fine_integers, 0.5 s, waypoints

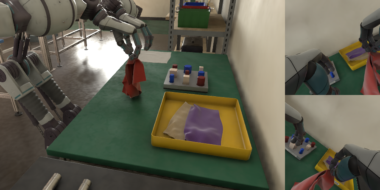R 590 -198 1022, 20 0 -98, 97 11 20, 0, tips 21 66 149, 32 81 154, 6 66 150. L 581 -14 1004, 19 -19 -96, -98 1 -20, 54, tips 21 -21 153, 30 -95 155, 6 -96 155. Base. Camera 840 -1033 1303, -20 86 -47, 97 23 0
59046,-19838,102160,19989,22221,2038,0,2141,6625,14860,3160,8092,15407,572,6622,15041,58100,-1450,100361,-21612,22303,-4343,5428,2085,-2060,15331,3029,-9505,15473,614,-9551,15473,0,0,0

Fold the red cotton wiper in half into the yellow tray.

59084,-19820,103395,23158,19272,2047,0,2583,8942,13548,2973,5855,14568,665,6398,14882,57380,-2425,99798,-23409,21850,-6508,5468,2102,-2018,15333,3024,-9520,15469,619,-9561,15468,-6,-6,1
